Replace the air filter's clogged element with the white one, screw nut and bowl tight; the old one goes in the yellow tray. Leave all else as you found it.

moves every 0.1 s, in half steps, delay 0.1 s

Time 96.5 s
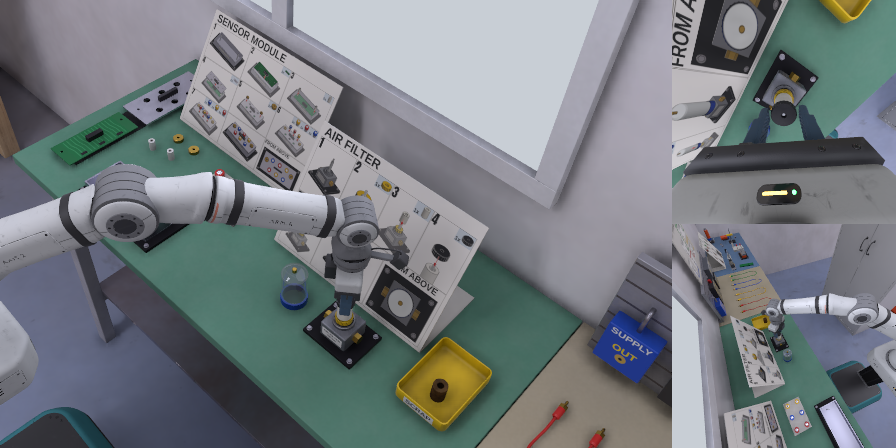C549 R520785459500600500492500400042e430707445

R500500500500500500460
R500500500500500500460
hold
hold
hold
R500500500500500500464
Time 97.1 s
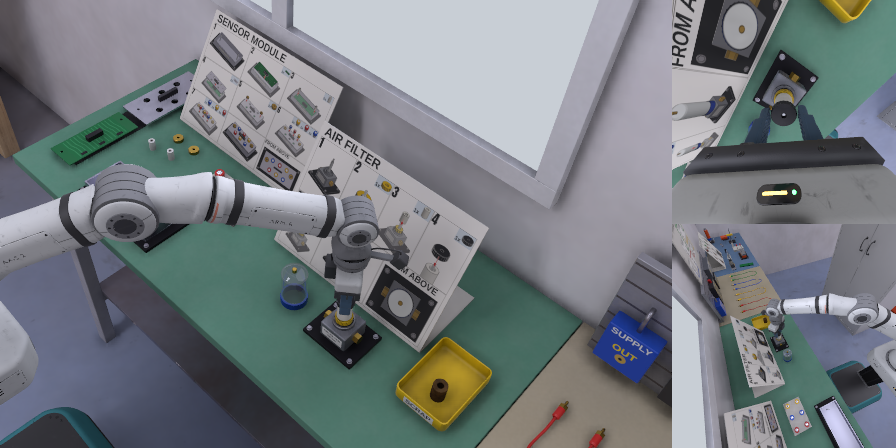C549 R520785459500600500492500400036e430707445

hold
R500500500500508500500
R500500500500546500500
R500500500498590500500
R500500500498614500500
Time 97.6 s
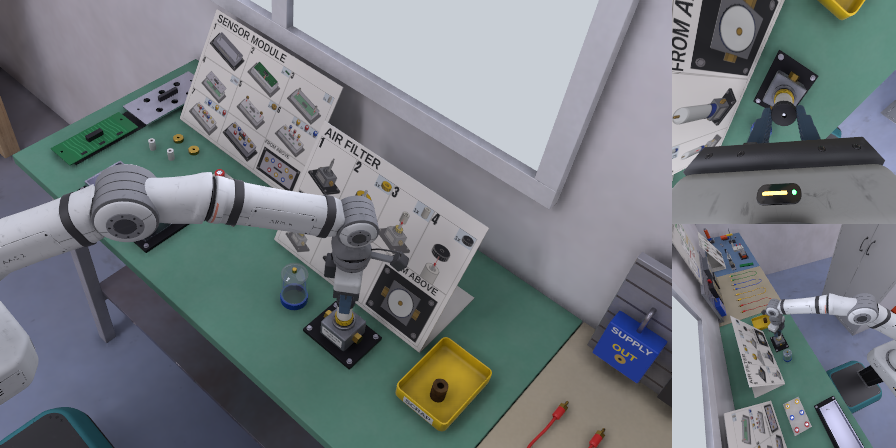C549 R520785459500600500481500402035e430707445

R500500498498620500500
R498500498498620502500
R498500498498622502500
R498500498498622502500
R498500498498620502500
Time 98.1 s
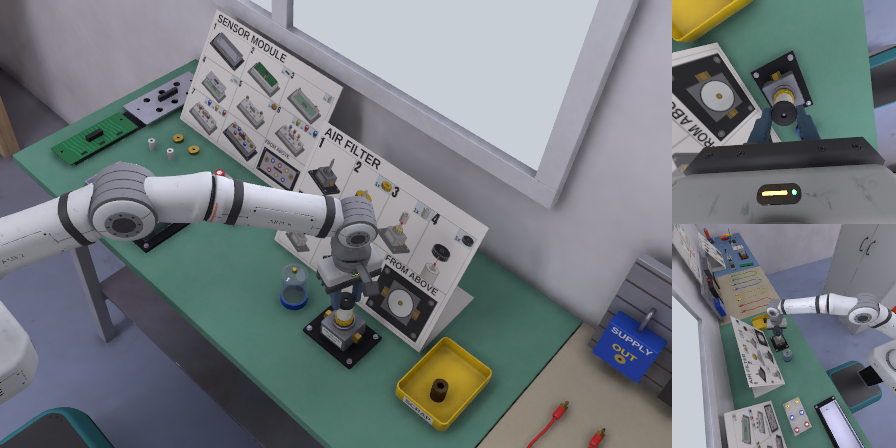C549 R520786459501600501407501464035e430706445

R498500498498620504500
R498500498498620504500
R498500498498622504500
R498500498500622502500
R498500498500622502500
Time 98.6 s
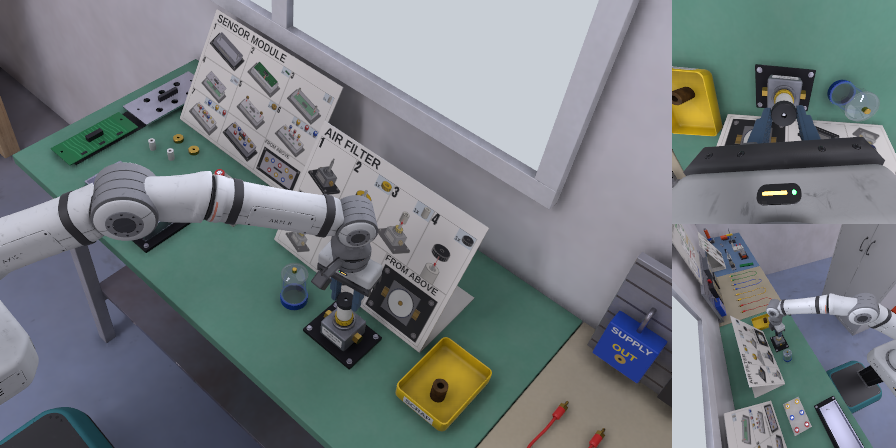C549 R520786459501600500422501562035e430707446

R498500498500620502500
R498500500500620502500
R498500500500620502500
R498500500500622502500
R498500500498622502500
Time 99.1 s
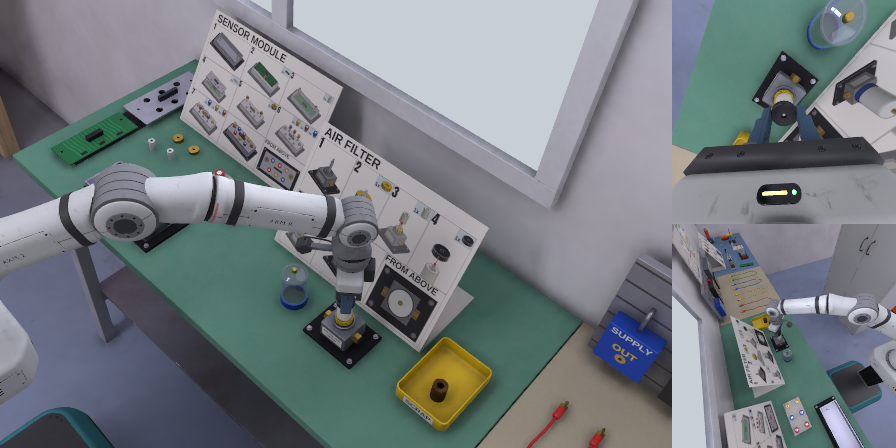C549 R520786459500600500514500599035e430707445

R498500500498620502500
R498500500498620502500
R498500500498620502500
R498500500498622502500
R498500500498622502500
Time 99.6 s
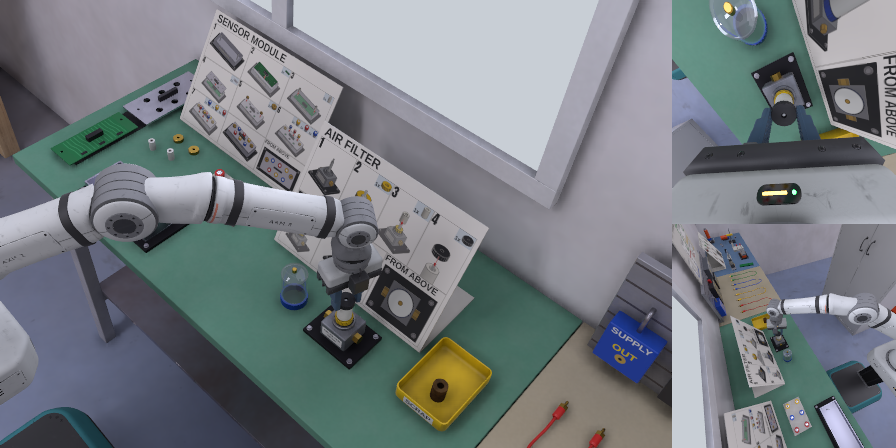C549 R520786459501600500593499538035e430707445

R498500500498622502500
R498500500500620502500
R498500500500620502500
R498500500500620502500
R498500500500614502500
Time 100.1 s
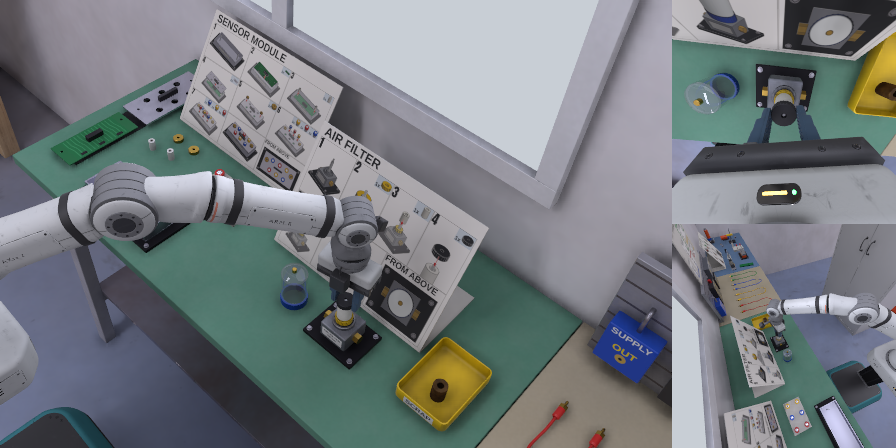C549 R520786459501600500579499439035e430706445

R498500500500576502500
hold
hold
hold
R500500500500500500510
R500500500500500500508
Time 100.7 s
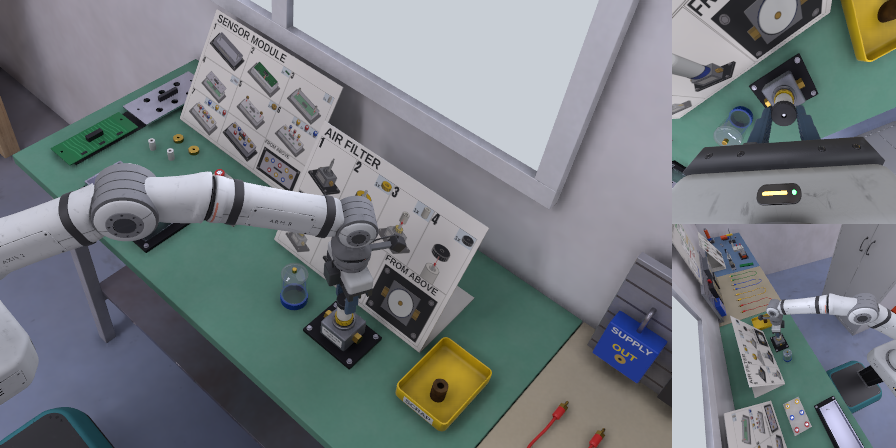C549 R520786459500600500536500407035e430707446

hold
hold
R500498500500476500500
R498498500500434500500
R500500500502400500500
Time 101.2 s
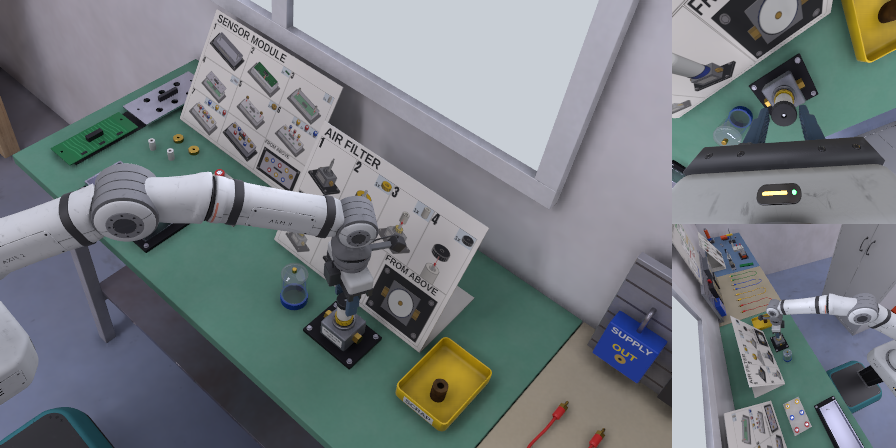C549 R520786459500600500541500409043e430707446

R500500500502386500500
R500500498502384500500
R500498500500384500500
R500498500500384500500
R500500500502384500500
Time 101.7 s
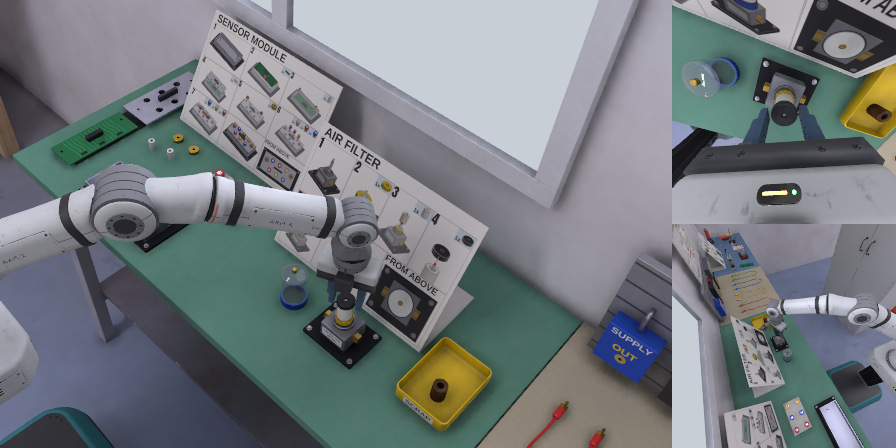C549 R520786459500600500598500478043e430707445

R498500500502384500500
R498500500502384500500
R500498500502384498500
R500500500502384500500
R500500498500384500500
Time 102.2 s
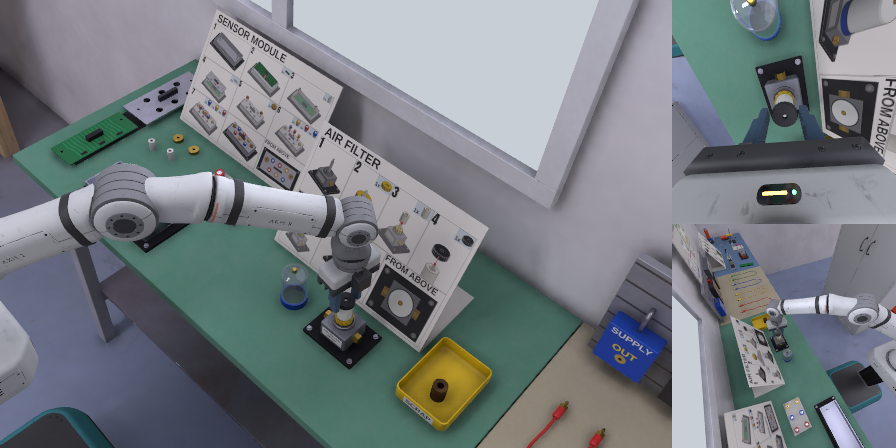C549 R520786459500600500571500570043e430707445

R500500500500384500500
R500500500502384500500
R500500500502384500500
R500500500500384498500
R500498500500384498500
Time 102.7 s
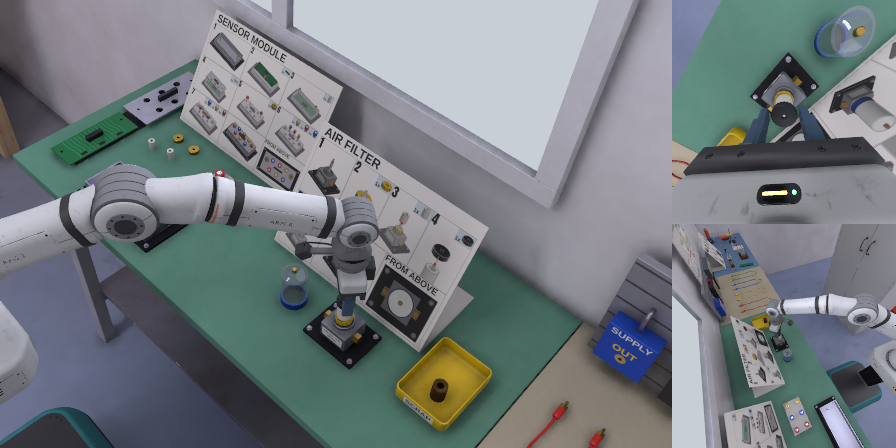C549 R520786459500600500479500598043e430707445

R498498500500384500500
R498500498502384500500
R500500500502384500500
R500498500502384500500
R500500500500384500500
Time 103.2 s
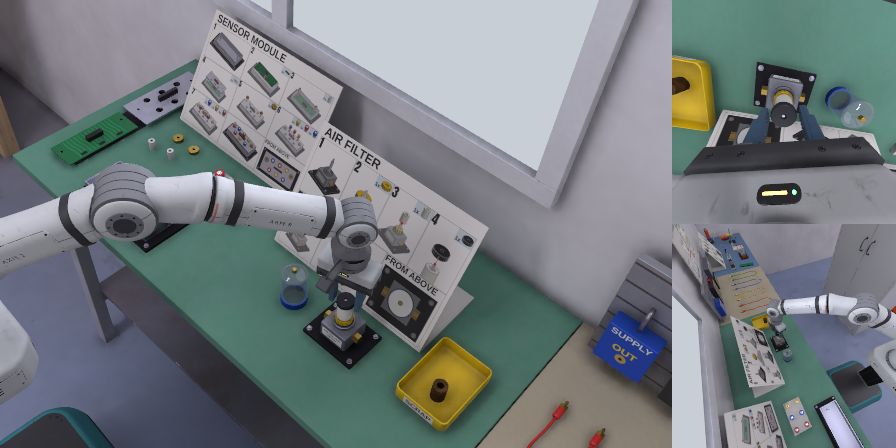C549 R520786459500600500406500535043e430707445

R500500500500384498500
R500500500500384498500
R500498500502384500500
R500500500502384500500
R500500500502384500500
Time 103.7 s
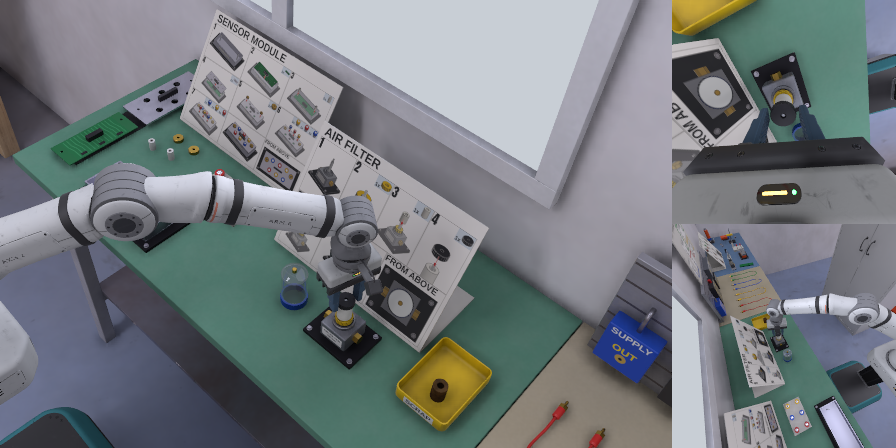C549 R520786459500600500420500440043e430707446

R498498500500408498500
R500498500500450500500
R500500500
hold
hold
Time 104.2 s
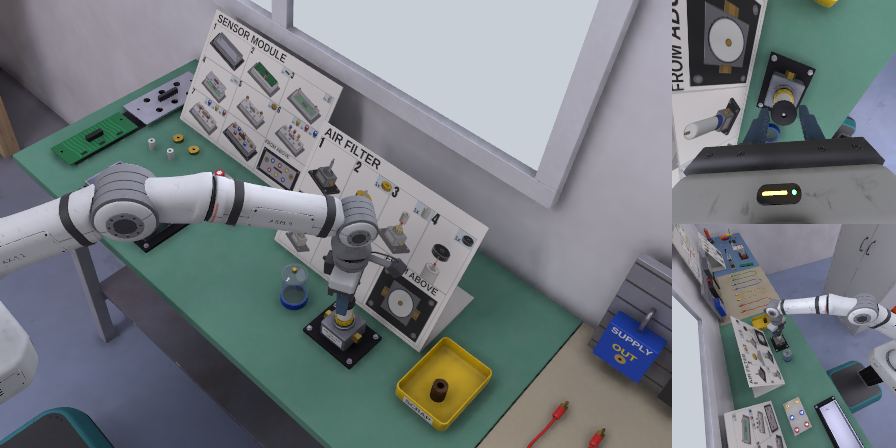C549 R520786459500600500470500405043e430707446

R500498500500500500460
R500500500500500500460
R500500500500500500460
R500500500500500500464
R500500500500508500500
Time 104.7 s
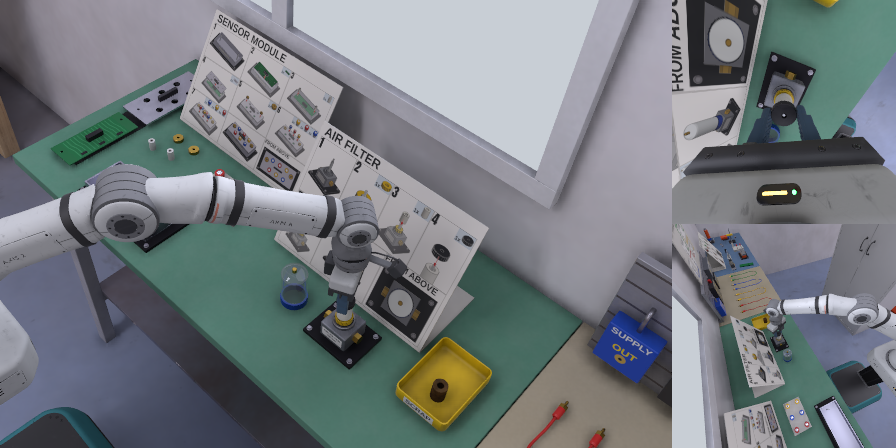C549 R520786459500600500470500405035e430707446

R500500500500546500500
R500500498498590500500
R500500498498616500500
R500500498498620500500
R498500498498620500500
